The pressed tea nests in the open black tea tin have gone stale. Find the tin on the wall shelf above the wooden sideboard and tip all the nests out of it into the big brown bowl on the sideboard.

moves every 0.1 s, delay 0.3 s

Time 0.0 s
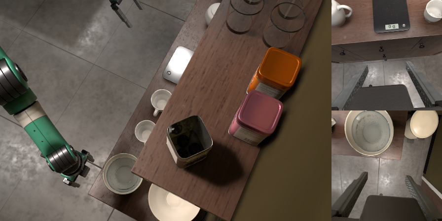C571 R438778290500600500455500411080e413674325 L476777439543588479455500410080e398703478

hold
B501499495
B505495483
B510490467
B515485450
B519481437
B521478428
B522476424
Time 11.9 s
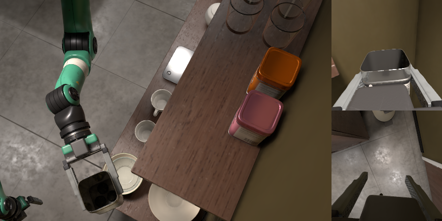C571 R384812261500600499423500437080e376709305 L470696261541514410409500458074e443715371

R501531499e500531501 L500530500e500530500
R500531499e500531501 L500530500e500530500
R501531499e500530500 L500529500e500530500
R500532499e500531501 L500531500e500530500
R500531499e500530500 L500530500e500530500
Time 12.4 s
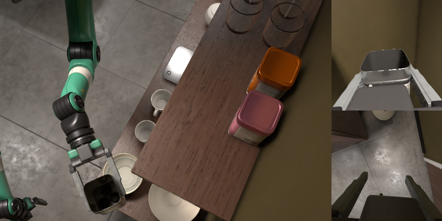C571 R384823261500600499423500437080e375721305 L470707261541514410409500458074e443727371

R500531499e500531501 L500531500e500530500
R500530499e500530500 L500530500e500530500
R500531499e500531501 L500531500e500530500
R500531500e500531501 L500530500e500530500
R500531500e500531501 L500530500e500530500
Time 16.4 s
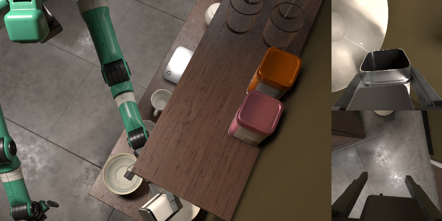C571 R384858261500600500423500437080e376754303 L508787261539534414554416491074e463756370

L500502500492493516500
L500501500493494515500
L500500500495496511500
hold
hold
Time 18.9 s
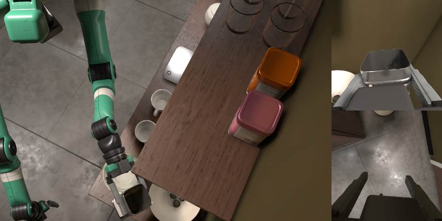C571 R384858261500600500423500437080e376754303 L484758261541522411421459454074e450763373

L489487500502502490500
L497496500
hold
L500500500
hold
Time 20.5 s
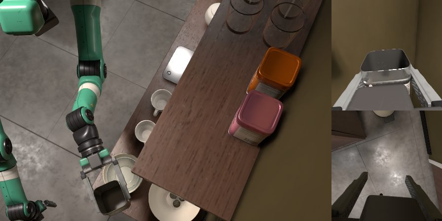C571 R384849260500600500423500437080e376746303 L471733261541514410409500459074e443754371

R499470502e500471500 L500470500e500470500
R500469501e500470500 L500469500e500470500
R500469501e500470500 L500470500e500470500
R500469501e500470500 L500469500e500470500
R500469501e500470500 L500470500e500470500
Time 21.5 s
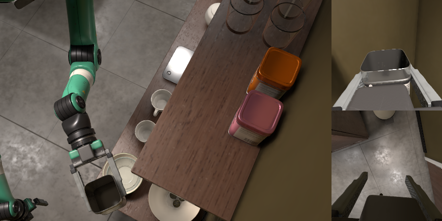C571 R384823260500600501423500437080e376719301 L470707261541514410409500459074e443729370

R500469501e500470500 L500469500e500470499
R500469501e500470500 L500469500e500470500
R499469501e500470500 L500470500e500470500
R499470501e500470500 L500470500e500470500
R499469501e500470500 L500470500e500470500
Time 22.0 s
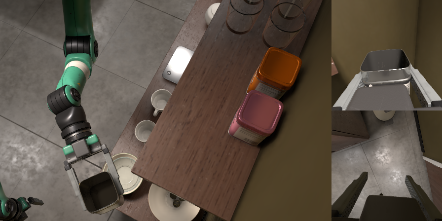C571 R384811260500600501423500437080e376707301 L470694261541514410409500459074e443716370

R500469500e500470500 L500469500e500470499
R500468500e500470500 L500469500e500470499
R500469500e500470500 L500470500e500470500
R500469501e500470500 L500469500e500469499
R500470501e500470500 L500470500e500470500
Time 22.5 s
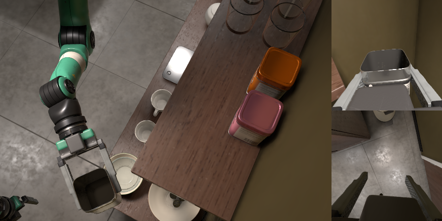C571 R384800260500600501423500437080e376694301 L470683261541514410409500459074e443704370

R500470501e500470500 L500470500e500470500
R500471500e500471501 L500471500e500470500
R500474500e499477504 L500474500e500472501
R500478500e499484506 L500478500e500476501
R500484501e499489505 L500484500e500482501
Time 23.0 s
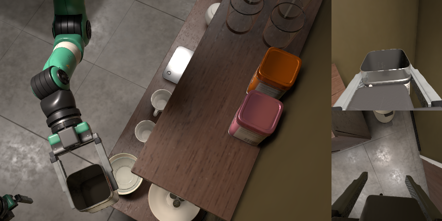C571 R384786260500600500423500437080e376682301 L470670261541514410409500459074e443691370

R500489500e500492503 L500489500e500488500
hold
hold
hold
L502499500
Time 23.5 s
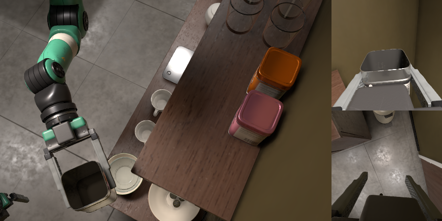C571 R384779261500600500423500437080e376675303 L470662261541514410409500459074e443682371

L510498504
L521497510
L533497516
L542496520499499499500
L549497523
L555497526
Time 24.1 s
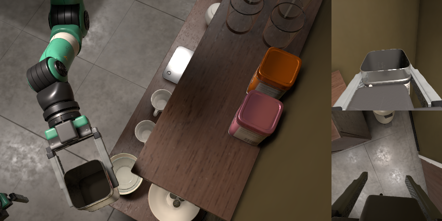C571 R384779260500600500423500437080e376674303 L473662262541514410409500459074e444682371

L558498528
L559499529
L556501527
L551502525
L544503521
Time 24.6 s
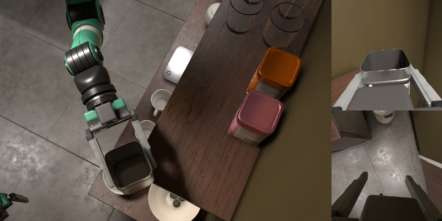C571 R384779261500600500423500437080e376674303 L492661272542513410409500458074e454686376

L537504518
L529505514
L521507511
L513508507501500500500
L508509504
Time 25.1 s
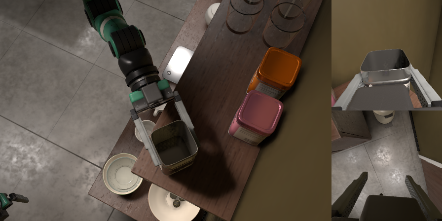C571 R384778261500600500423500437080e376674303 L512661281542513410409500458074e464688382

L504508502
L502507501500500501510
hold
hold
L500501500500500500500
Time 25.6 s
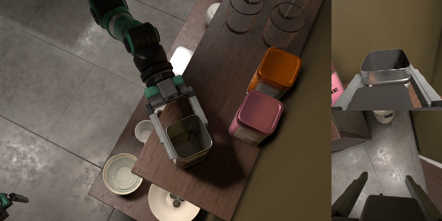C571 R384778260500600500423500437080e376674303 L518665285542514410409501458074e467689385

hold
hold
hold
L496499508498500499500
L492498517497500498500
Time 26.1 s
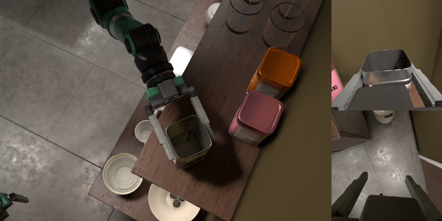C571 R384778260500600500423500437080e376674303 L519666285541514410409500458080e467689385

L487498527495500498500
L485498532494500497500
L484498535494500497500
L484498537493500497500
L482497540493500497500
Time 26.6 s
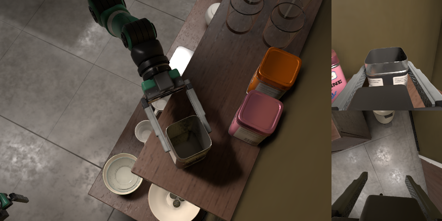C571 R384778260500600500423500437080e376674303 L516665290542510410409500458080e465692389

L479497542492500496500
L478498540492500496500
L479498533493500497500
L486498521495500498500
L492499510
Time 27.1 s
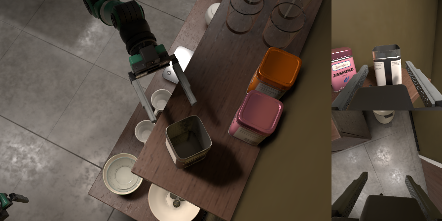C571 R384778260500600500423500437080e376674303 L509665304542501409409500458080e458701402

hold
hold
hold
hold
hold
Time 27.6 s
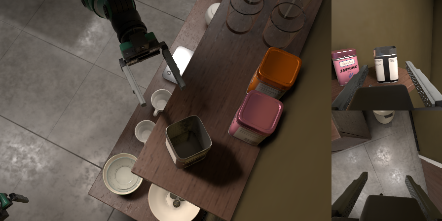C571 R384778260500600500423500437080e376674303 L504664313542493409409500458080e452705410

hold
hold
hold
hold
hold
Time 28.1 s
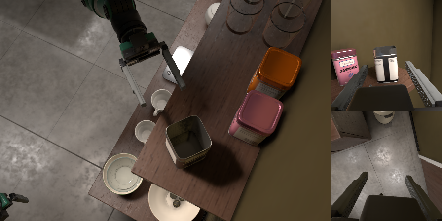C571 R384778260500600500423500437080e376674303 L504664313542493409409500458080e452705411

hold
hold
hold
hold
hold
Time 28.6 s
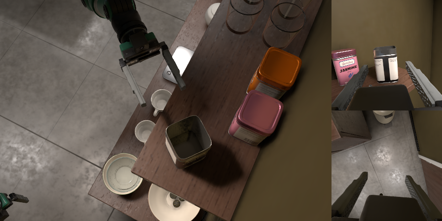C571 R384778260500600500423500437080e376674303 L504664313542493409409500458080e452705411

done
